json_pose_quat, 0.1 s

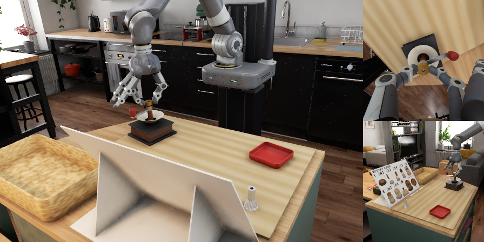R 600 -39 155, 1 0 -100, 85 -52 0, 24, tips 0 -25 175, 30 123 159, 0 22 178, -30 124 157. Base. Camera 1361 702 534, -72 -56 -41, -59 80 -6
{"arm": {"position": [0.600, -0.039, 0.155], "rotation": [0.001, 0.872, 0.489, 0.003], "gripper": 0.024, "thumb": [0.000, -0.025, 0.175], "index": [0.030, 0.123, 0.159], "middle": [0.000, 0.022, 0.178], "ring": [-0.030, 0.124, 0.157]}, "base": [0.000, 0.000, 0.000]}

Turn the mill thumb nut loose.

{"arm": {"position": [0.600, -0.040, 0.157], "rotation": [0.000, 0.742, 0.670, 0.003], "gripper": 0.009, "thumb": [0.000, -0.007, 0.168], "middle": [0.000, -0.006, 0.166]}}
